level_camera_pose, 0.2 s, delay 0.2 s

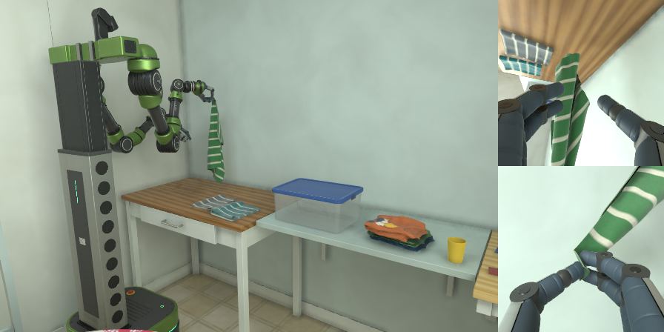R -225 24 2226, 57 50 65, -72 68 10, 0, tips 0 -3 140, 12 7 145, -12 6 144. L -413 284 2361, 65 72 -25, 36 0 93, 39, tips 0 28 146, 12 -28 147, -12 -28 147. Base. Camera 1400, 0 20 98, 100 2 0
R444506807557550565428568510000t500500500i500500500m500500500 L397571840565572475536500593039t500500500i500500500m500500500 B500500500

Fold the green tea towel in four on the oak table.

Rt500514492i500485492m500485493 Lt500499500
